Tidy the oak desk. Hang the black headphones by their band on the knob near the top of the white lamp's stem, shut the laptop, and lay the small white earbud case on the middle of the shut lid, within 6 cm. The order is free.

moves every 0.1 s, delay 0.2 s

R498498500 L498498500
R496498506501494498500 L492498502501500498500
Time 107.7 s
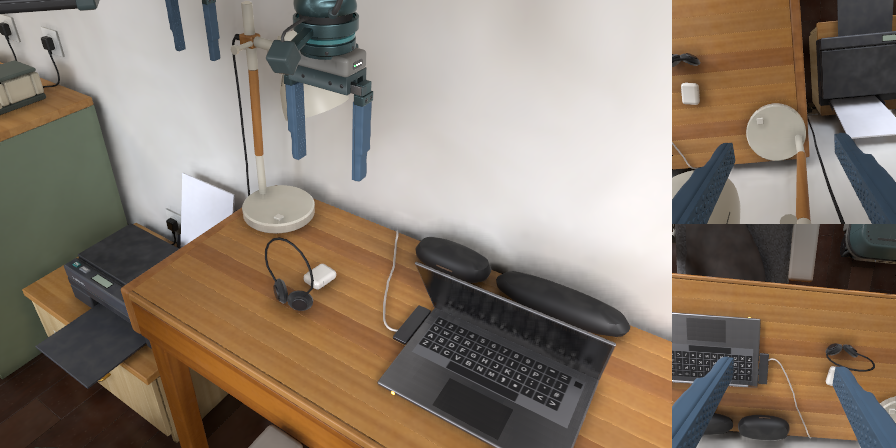C536 R495591396500600500419500558080e471528390 L434591499500600500418500558080e413528485

R492498516501484494500 L481498505503500495500
R487497523501476491500 L468497509505501493500
R485496526501472490497 L458496513507501491500
R485496527501471491500 L453494516509501489500
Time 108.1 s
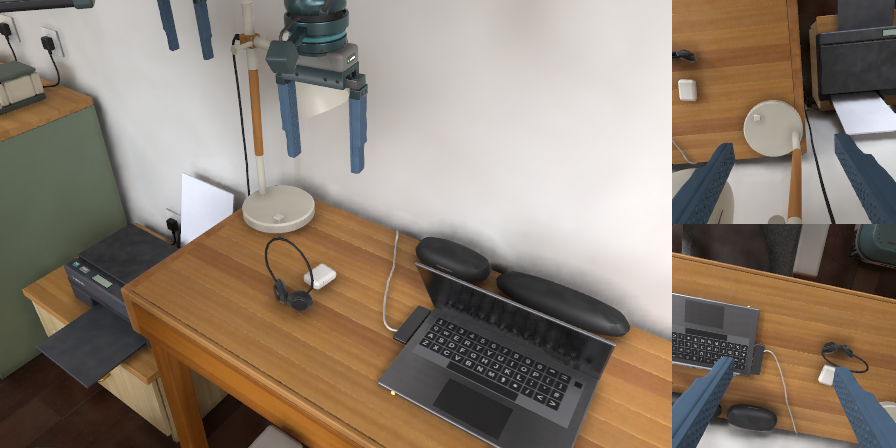C536 R494591401505600501411504545080e468528392 L429591501504600503419502558080e408528485

R486495528501471491500 L451493516510501489500
R486495528500472490500 L450491516511501490500
R486494528500472489497 L450490517512501491500
R485493528500472489500 L450488517512501492500
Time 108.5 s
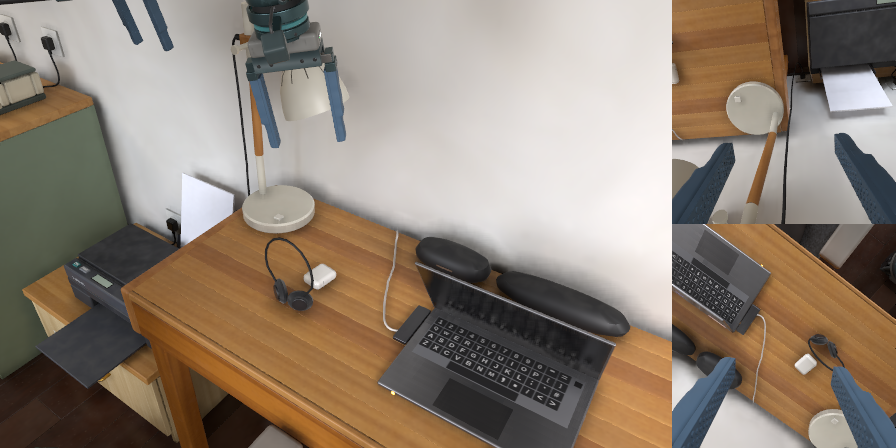C536 R487590414519598507402519499077e452528400 L407588508521596518420506560080e374528481

R485493528499472489500 L451487516513501493500
R486492528498472488500 L452486516513500494500
R486491529498472488500 L454485515513500494500
R485491529498472488500 L462487512511500495500
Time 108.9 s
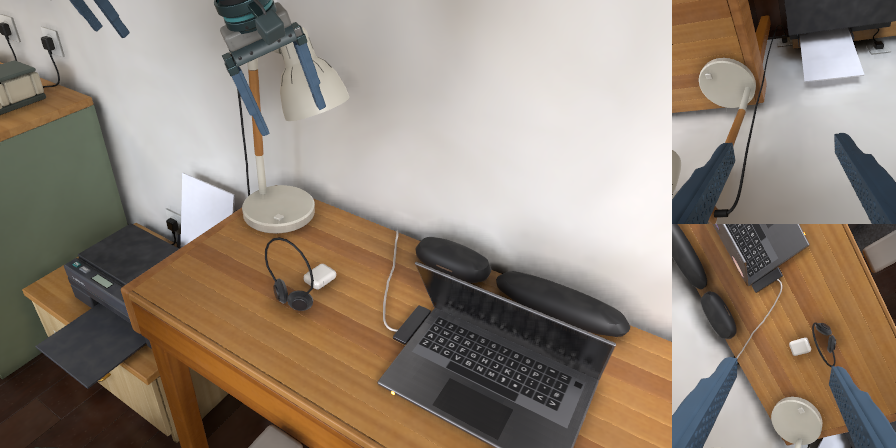C536 R482587425528595515413532463074e444528404 L389584515531590532422504562080e355528477

R485490529498473487497 L472490509508500497500
R486489528498473487500 L484493505505499499500
R486489529498473487496
R487489526497476487500 L499498500
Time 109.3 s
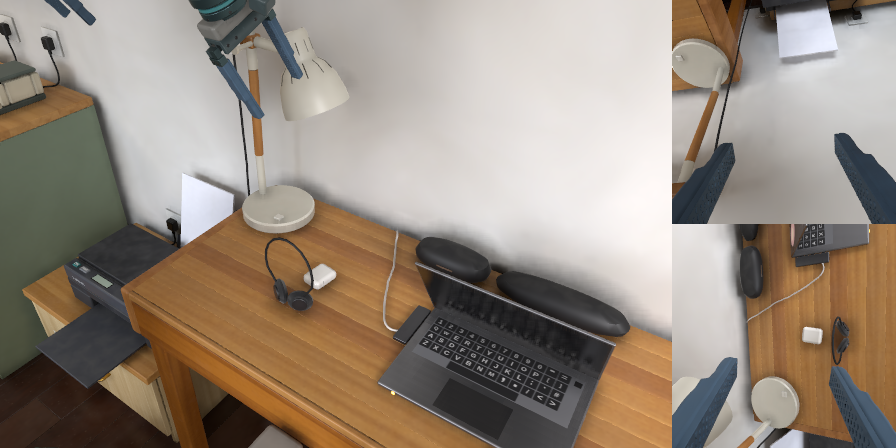C536 R476584439538589526446545428071e431528409 L374579520536582545422500563080e336528472

R488490522498480489500
R491492514499487493500
R496495506500494497500
hold
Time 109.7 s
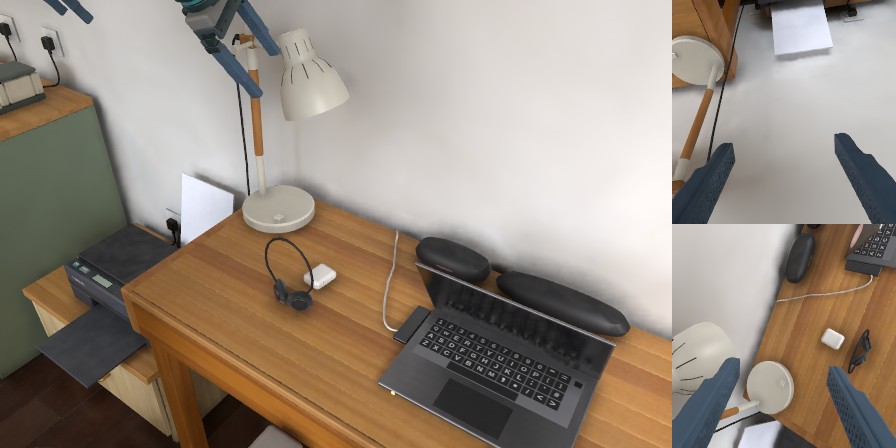C536 R471580449543583535477548415070e424528412 L374579520536582545422500562080e336528472

R500499499
hold
L499499499
hold
L498499498
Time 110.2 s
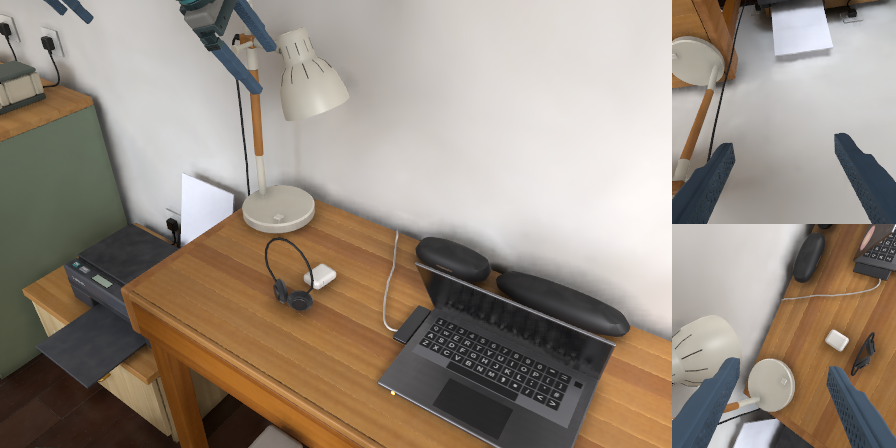C536 R471580449543583536478548415070e424528412 L374579520535582545422500562080e336528472

hold
hold
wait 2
R499502499e499503500 L499502500e499503500
R499506499e499507500 L499506499e499507500
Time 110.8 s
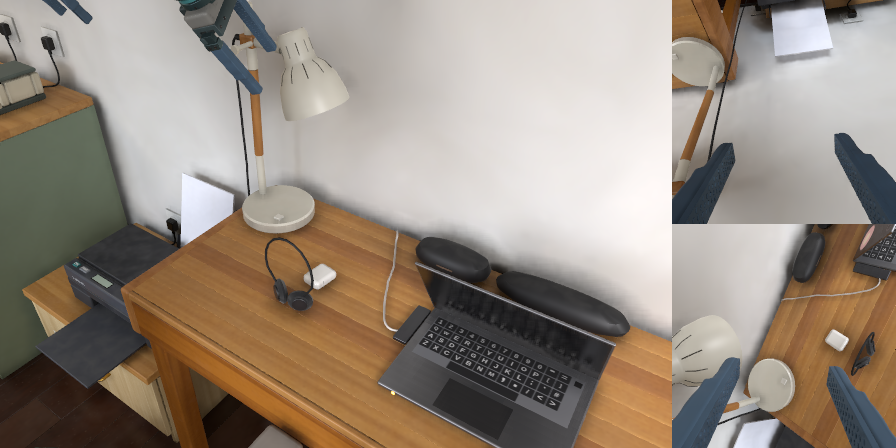C536 R471580449543583536478548415070e424528412 L374579520535582545422500562080e336528472

R499510499e499512500 L499510499e499512500
R499514500e499516501 L499514499e499516500
R499519500e500519501 L499519500e500519501
R499523499e501522501 L500523500e501522502
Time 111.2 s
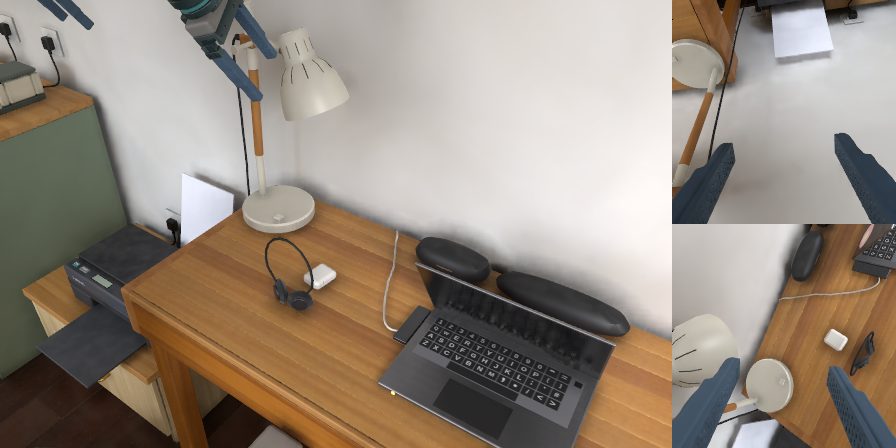C536 R471584449543583536478548415070e424532412 L373584520536582545422500562080e336532472

R499526499e502523502 L500526499e502523503
R500527499e503522503 L499527499e502522503
R500526499e502522502 L499526499e501522502
R499526499e501522501 L499525499e500522501
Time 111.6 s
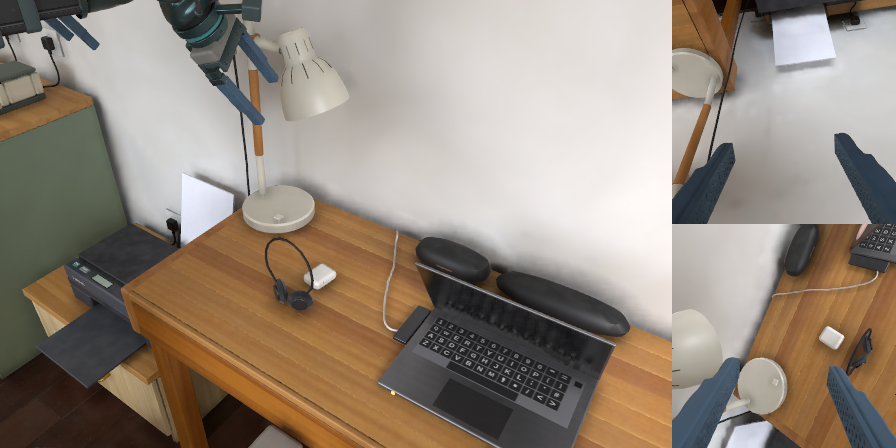C536 R471595449542584535478547415070e425542412 L374594520535583544422500562080e336542472

R498525499501500498500e500522501 L499524499e500522501
R499526500e500522501 L499526500e500522502
R499526500e501522501 L499526500e501522502
R499525500e501522500 L500525499e500522501
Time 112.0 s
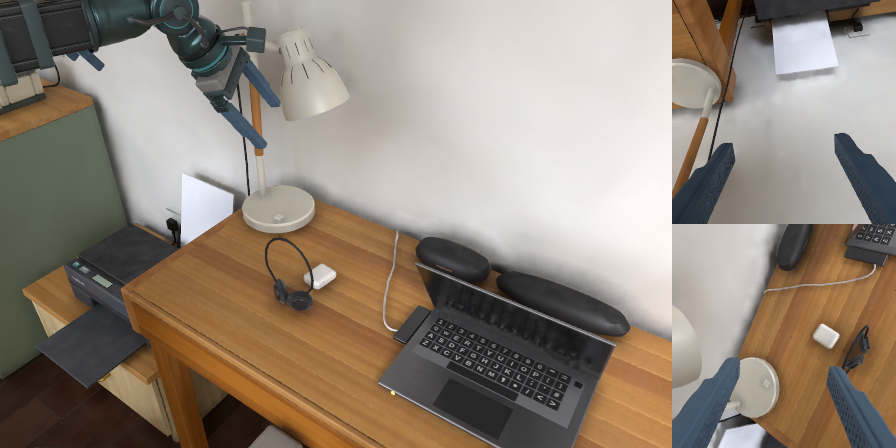C536 R471605449542584535478546414070e425552413 L373604520535583544422500562080e336552473

R499525499e500522500 L499525499e500522500
R499525499e501522500 L499525499e500522501
R499525499e501522500 L499525499e500522501
R499525499e501522500 L500525499e500522501
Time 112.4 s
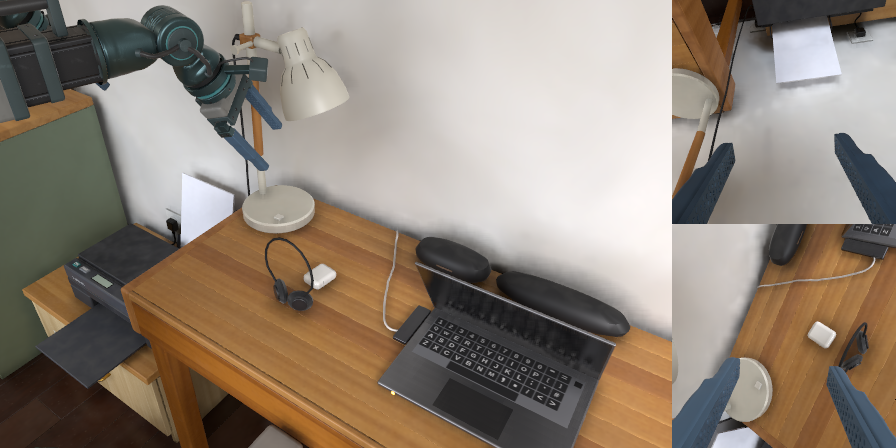C536 R471615449542584535478546414070e425562413 L373614520535583544422500562080e336562473

R500525499e501522500 L499525500e500522501
R500526499e502522501 L499526500e500522501
R499525500e501522500 L499525499e500522501
R499525500e500522500 L500525499e500522500
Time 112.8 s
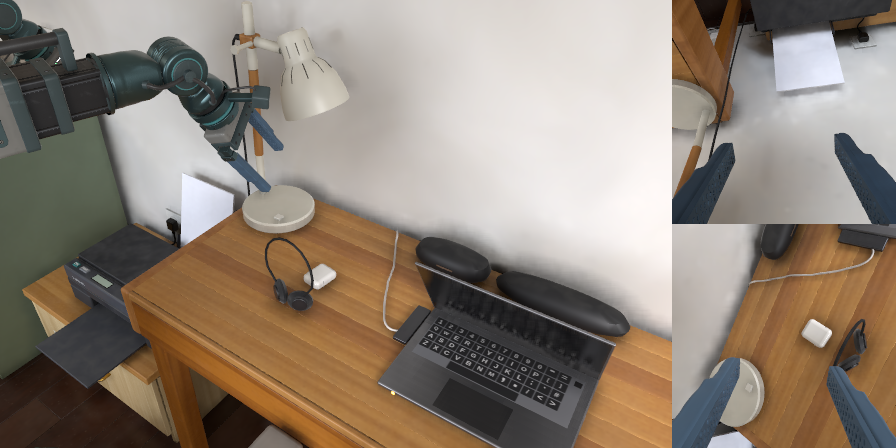C536 R471624449542584535478547414070e425570412 L373623520535583544422500562080e336570473

R499524499e500522500 L499524499e500522500
R499525499e501522500 L499525500e500522501
R499525499e501522500 L499525499e500522501
R499525500e501522501 L500525499e500522501
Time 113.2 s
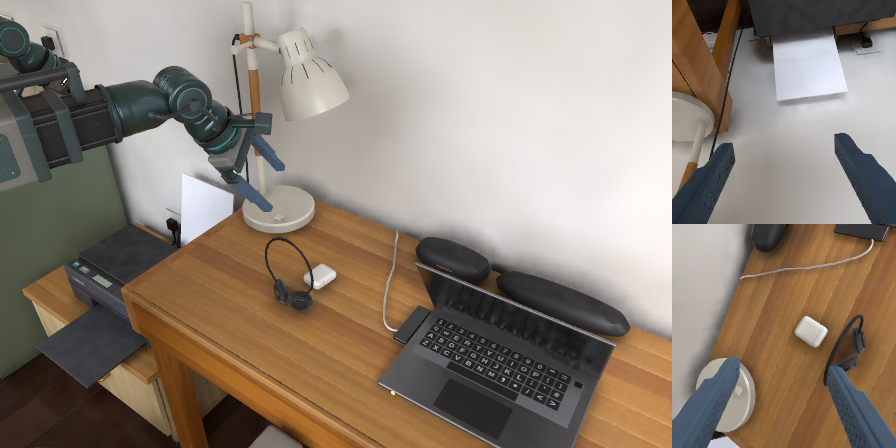C536 R471635449542584535478547414070e425582412 L373634520535583544422500562080e336582472

R499524500e500522500 L500524499e500522500
R500521499e499522499 L499521500e498522499
R500517499e498520497 L499517500e497520498
R499511499e499513499 L499511499e498513499
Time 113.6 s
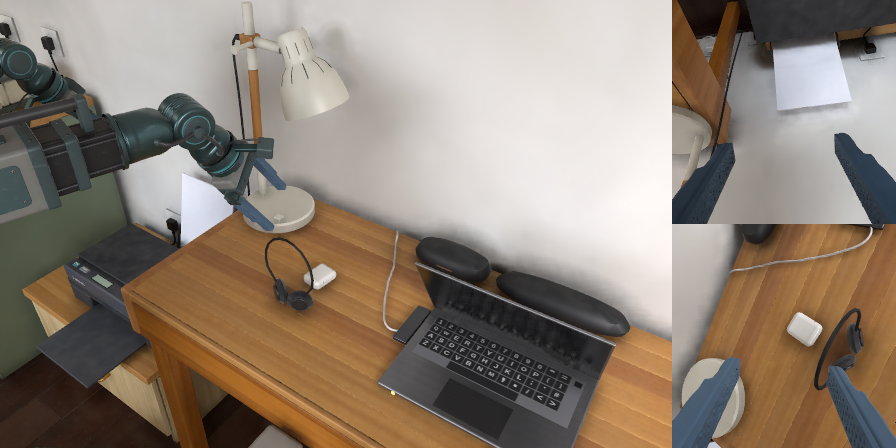C536 R471644449542584535478547414070e425590412 L374643520535583544422500562080e336590472

R499504500e499506500 L499504499e499506500
hold
hold
hold
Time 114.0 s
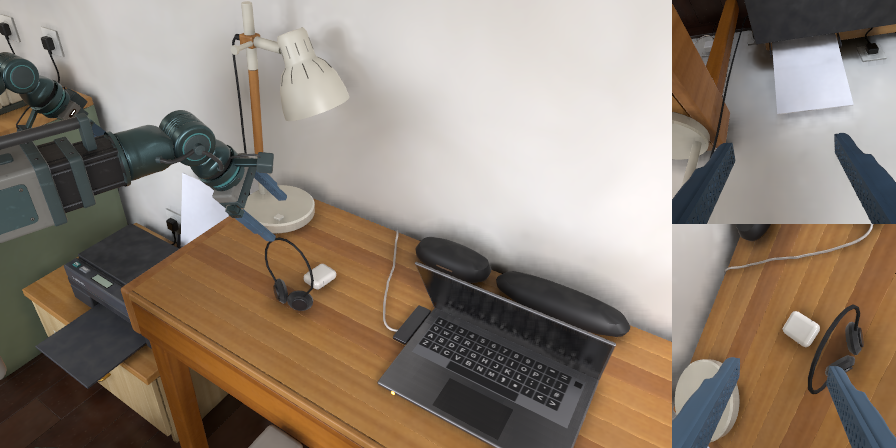C536 R471648449543583536478548415070e424596412 L373647520536582545422500562080e336596472

hold
R499503499e500505500 L500504499e500505500
R499511499e500513500 L500511499e500513500
R500520499e502519501 L499520500e500519501
R500525500e503522502 L499525500e501522502
R499526500e502523502 L500526500e501523502
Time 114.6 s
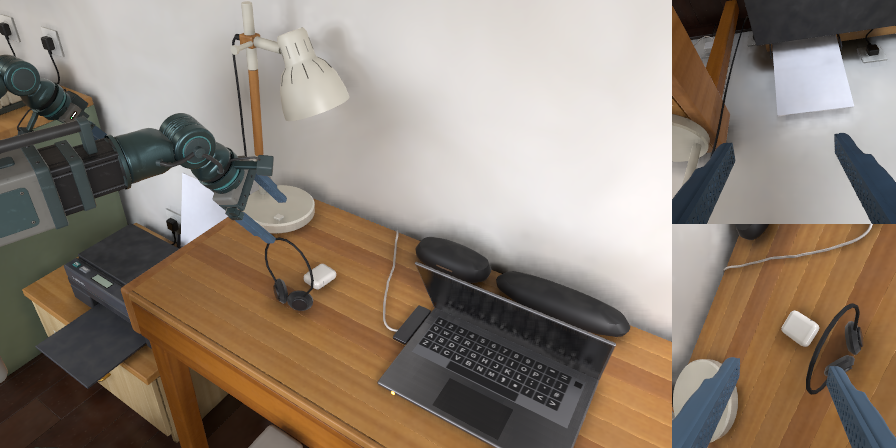C536 R471651449543583536478548415070e424600412 L374651520536582545422500562080e336600472

R499523500e500522500 L500523499e500522501
R499517499e498520498 L499517499e498520498
R499508499e499511498 L499508499e498511498
hold
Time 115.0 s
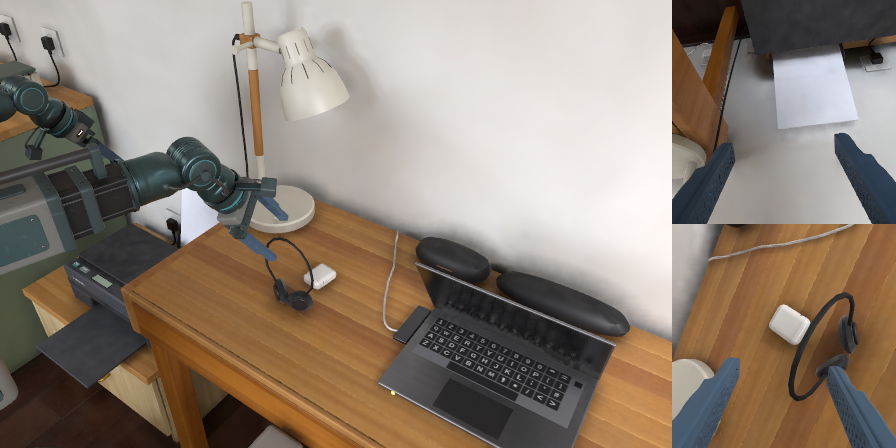C536 R471661449542583535478547415070e425608412 L374660520535582544422500562080e336608472

hold
hold
hold
R500499500500500500460
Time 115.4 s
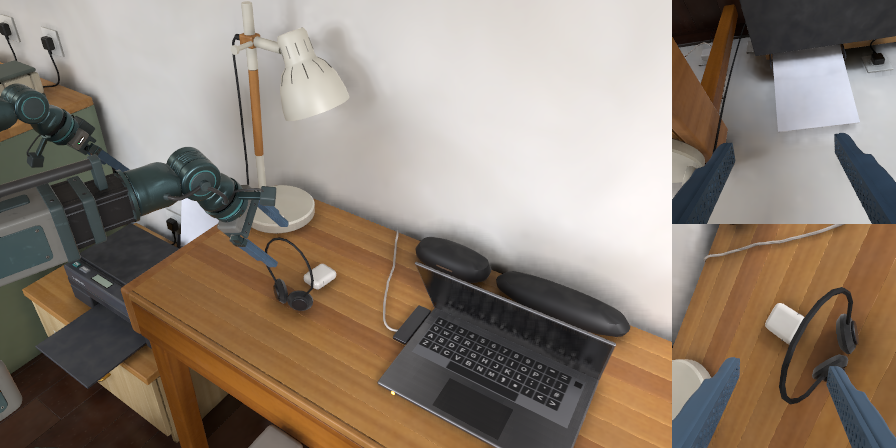C536 R471663449543583536478548415070e424611412 L373662520536582545422500562080e336611472

R500499500500500500460
R499499499500500500460
R499499499
hold
hold
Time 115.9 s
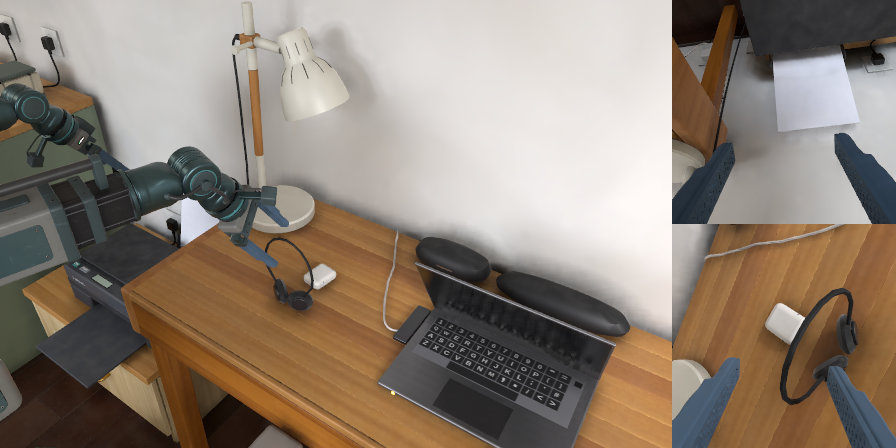C536 R471663449543583536478548415070e424611412 L373662520536582545422500562080e336611472

hold
R499499500500500500460
R499499500500500500460
R500498499500500500467
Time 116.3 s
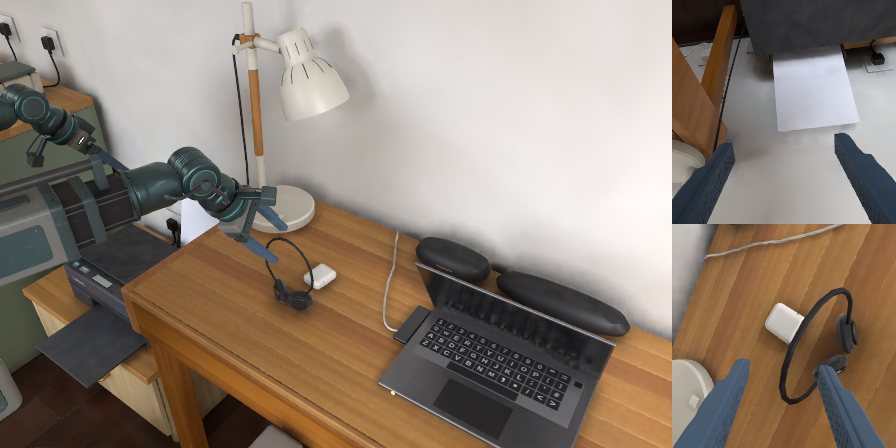C536 R471663449543583536478548415040e424611412 L373662520536582545422500562080e336611472

R500498499
hold
hold
hold
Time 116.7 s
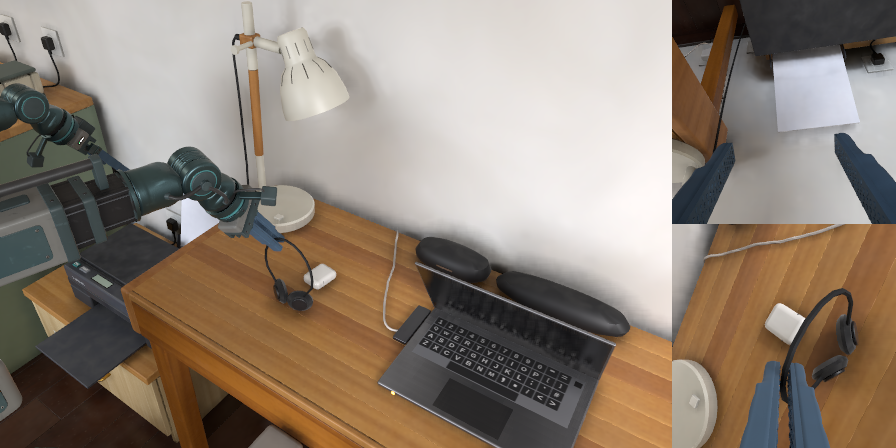C536 R471663449543583536478548415005e424611412 L373662520536582545422500562080e336611472

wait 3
R499495500e500496499 L499495500e499496500
R499490500e500492499 L499490500e499492500
R499484499e500486499 L499485499e500486500
R499480499e499483499 L500481499e500483500
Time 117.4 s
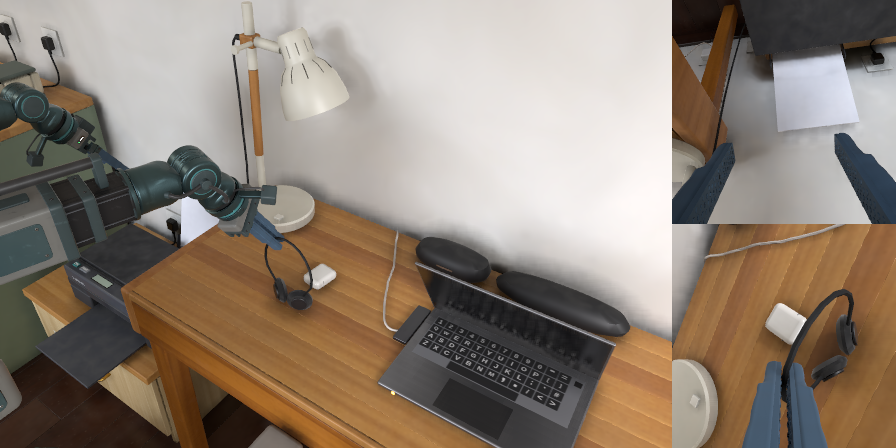C536 R471662449543583536478548415005e424610412 L373661520536582545422500562080e336610472

R500476499e499479499 L500477499e499479500
R500473500e498478498 L499473500e498478499
R499469499e496478497 L499470499e496478497
R499470499500500500500e496478497 L499470499e497478497
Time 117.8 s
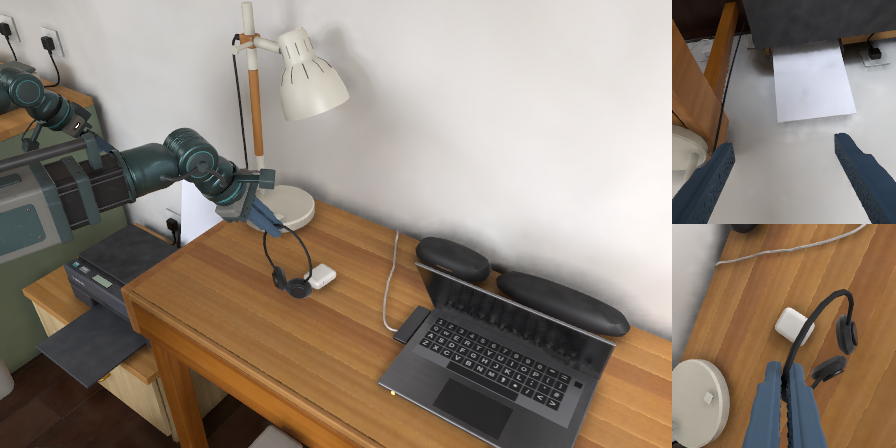C536 R471652449543583536478548415005e424600412 L373652520536582545422500562080e336600472

R499471499e498478498 L500471499e498478499
R500473500e500478500 L500473500e500478500
R499472500e499478499 L500472500e499478500
R499472499e499478499 L499472500e499478499
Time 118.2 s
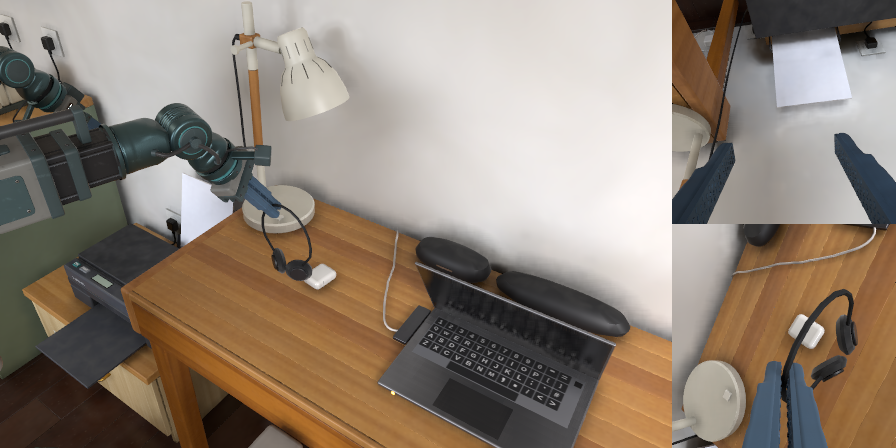C536 R471642449544582537479549416005e424590411 L374641520537581546422500562080e335590471

R499472499e499478499 L499472499e499478499
R499472499e499478500 L499472499e499478500
R499472500e499478500 L499473499e499478500
R499472500e500478500 L499473500e499478500
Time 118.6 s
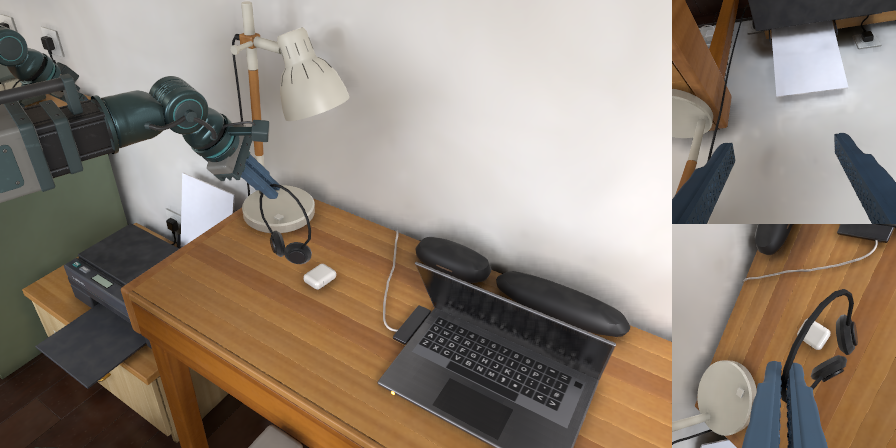C536 R471633449544582537479549416005e423583411 L374632520537581546422500562080e335583471

R500473499e500478500 L499473500e499478500
R500473499e500478500 L500473499e499478500
R499472499e499478499 L500472499e499478499
R499472499e499478499 L499472499e499478499
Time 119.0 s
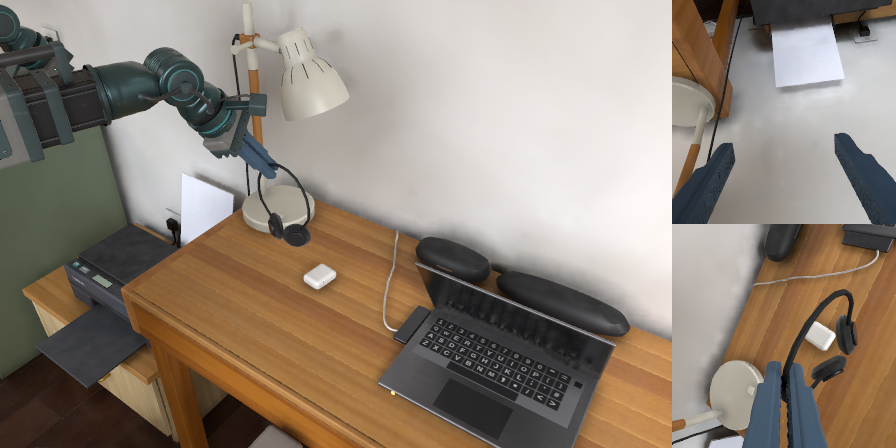C536 R471623449544582537479549416005e424573411 L373622520536581546422500562080e335573471

R499472500e499478499 L499472499e499478499
R499473500e500478500 L499473500e499478500
R499473499e499478500 L499473500e499478500
R499472499e499478499 L499473499e499478500
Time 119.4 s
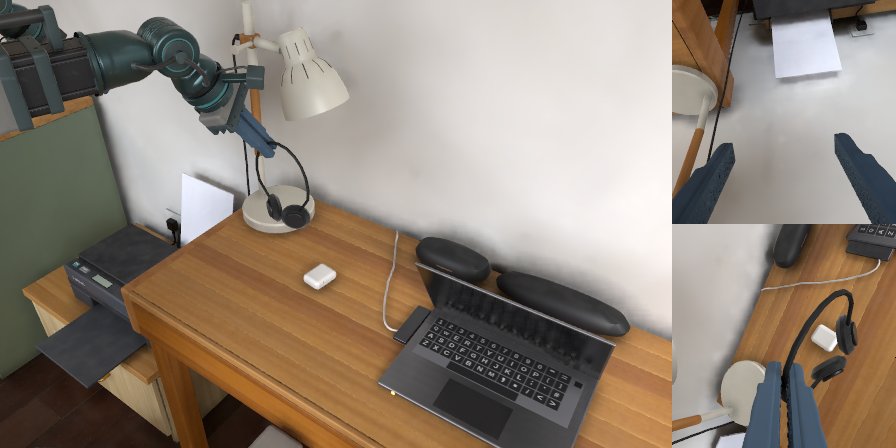C536 R471612449544582537479549416005e424560411 L374611520536581546422500562080e335560471

R499473499e500478500 L499473499e499478500
R499475499e501478501 L500475499e500478501
R500479500e503478502 L500480500e502478503
R500485500e502485502 L499485500e501485502
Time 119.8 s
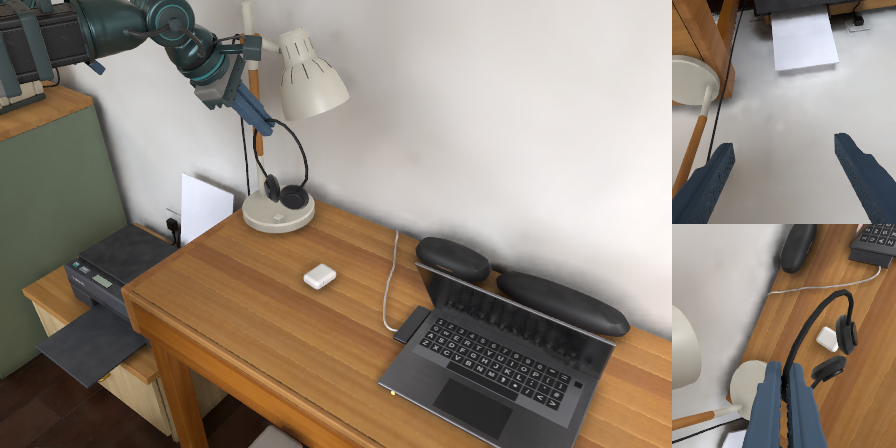C536 R471602449544582537479549415005e424550411 L373601520536581546422500562080e335550471

R499491499e501492501 L499491499e499492501
hold
L499499499
hold
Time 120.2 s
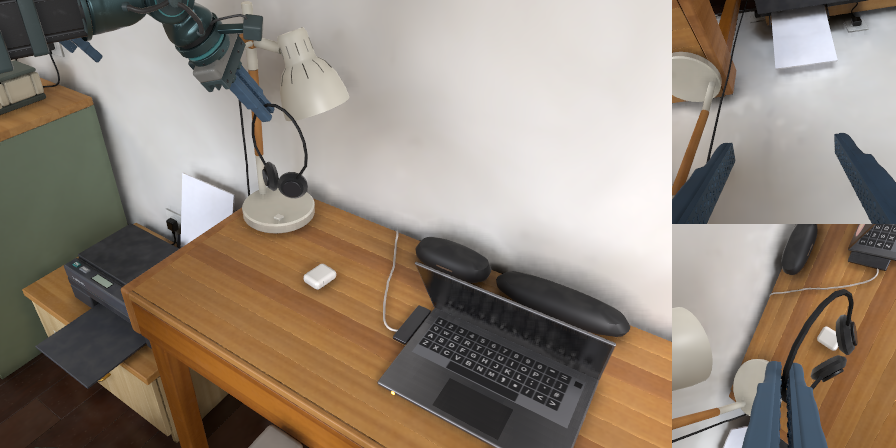C536 R471598449543583536478548415005e424546412 L374597520536582545422500562080e336546472

hold
R493498509
R486498520
R478497531501500499500
R473497538
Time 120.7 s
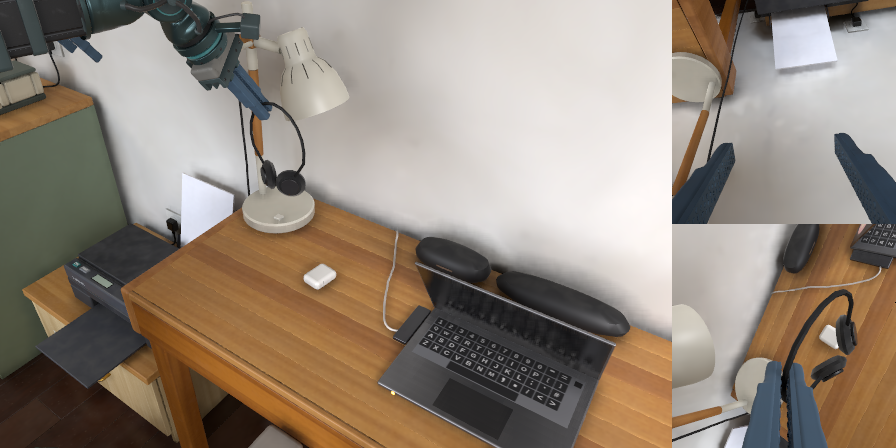C536 R468598453543583536478548415005e422546415 L373598520535582545422500562080e336546472

R471497542501499499500
R470497543501499499500
R470497542501500499500
R470496543502500499500
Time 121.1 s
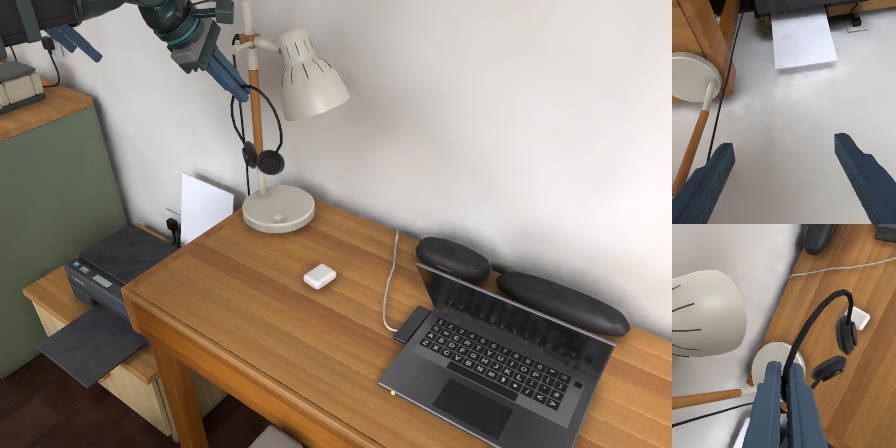C536 R459597468544582537480549415005e415546425 L373598520535582545422500562080e336546472

R470496543502499499500
R470497543501499499500
R473497544501500499500
R478496546501500499500
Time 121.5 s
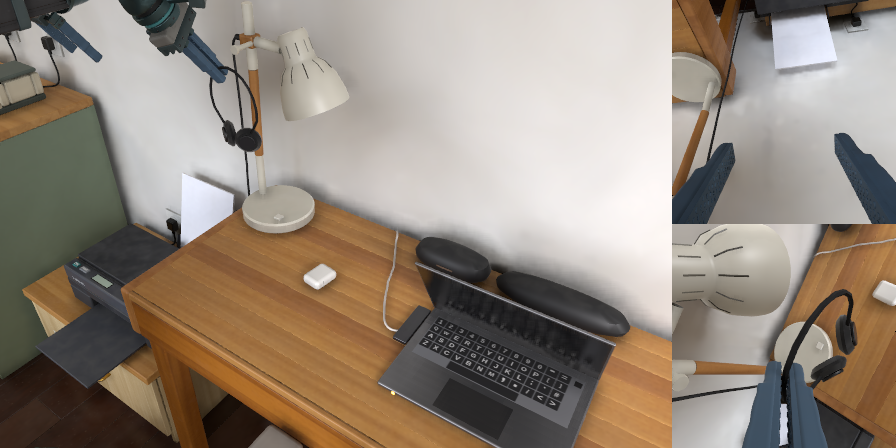C536 R445596490546580538481551416005e403546444 L373598520535582545422500562080e336546472

R489496546502499498500
R498496543
R502497534
R503497523501500499500
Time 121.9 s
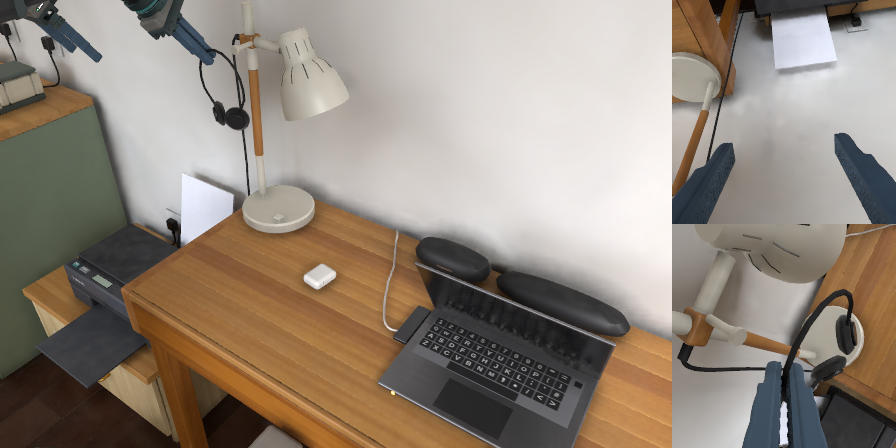C536 R439596507547579540482553417005e399546457 L373598520535582545422500562080e336546472

R501497511
hold
hold
hold
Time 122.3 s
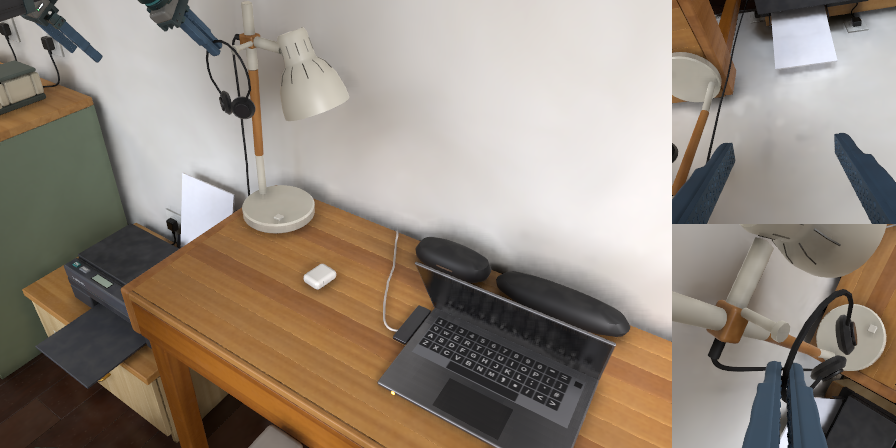C536 R440595516548578540482553417005e400546468 L373598520535582545422500562080e336546472

hold
hold
R499499498
hold
hold
R500498498
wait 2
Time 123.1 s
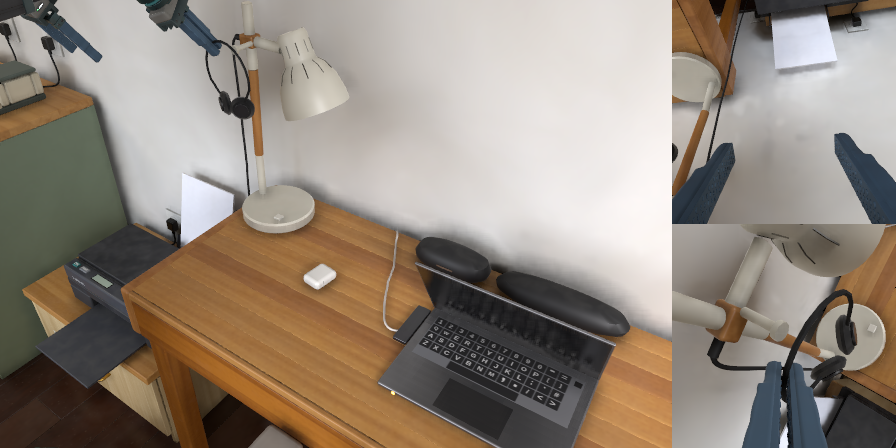C536 R440595516548578540482553417005e400546468 L373598520535582545422500562080e336546472

R504499506
R508500514
R510501517499500501500
R510501514499500501500
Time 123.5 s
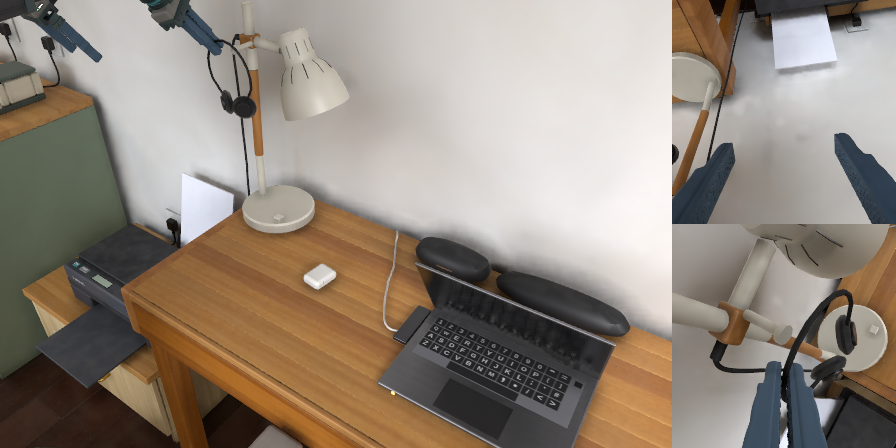C536 R441595517548578540482553417005e401546468 L373598520535582545422500562080e336546472

R508503510498500502500
R506505506497500504500
R504508504496500505500
R503508502495500505500
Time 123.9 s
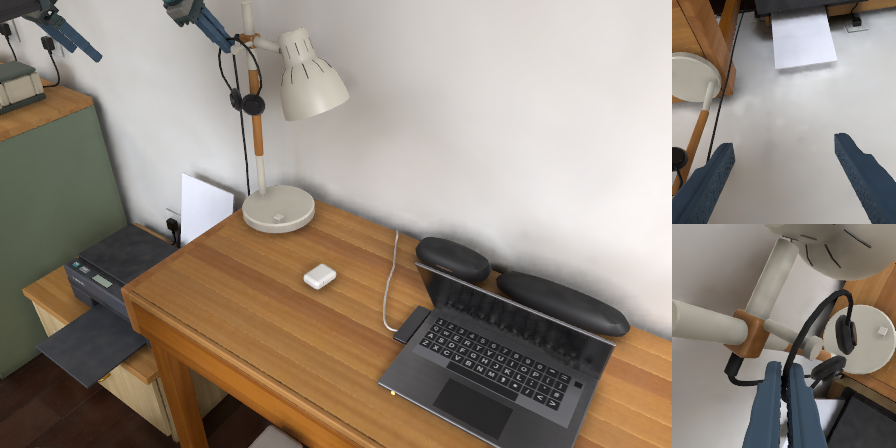C536 R446597524544582537480550415005e408546478 L373598520535582545422500562080e336546472

R501504500497500504500
hold
hold
hold
